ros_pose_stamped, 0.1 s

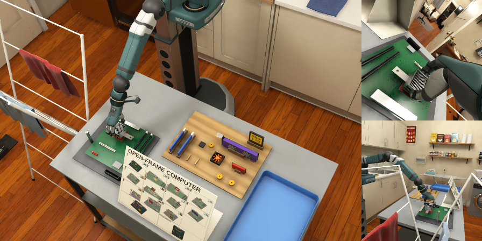R 79 -740 74, -1 1 -100, 2 -100 -1, 51, tips 15 14 124, 21 80 125, 4 80 125. Base. Camera 986 -1328 1547, -38 43 -82, 83 55 -9
pose: {position: {x: 0.0793, y: -0.7402, z: 0.0742}, orientation: {x: -1.000, y: -0.011, z: 0.006, w: 0.003}}
gripper: {position: 0.0505}
thumb: {thumb_x: 0.0152, thumb_y: 0.0143, thumb_z: 0.1243}
index: {index_x: 0.0212, index_y: 0.0795, index_z: 0.1252}
middle: {middle_x: 0.0042, middle_y: 0.0802, middle_z: 0.1254}
base: {forward: 0.0000, left: 0.0000, turn_left: 0.000}

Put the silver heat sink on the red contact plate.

pose: {position: {x: 0.0791, y: -0.7401, z: 0.0666}, orientation: {x: -1.000, y: -0.013, z: 0.008, w: 0.000}}
gripper: {position: 0.0360}
thumb: {thumb_x: 0.0160, thumb_y: 0.0343, thumb_z: 0.1213}
index: {index_x: 0.0208, index_y: 0.0660, index_z: 0.1233}
middle: {middle_x: 0.0042, middle_y: 0.0727, middle_z: 0.1241}
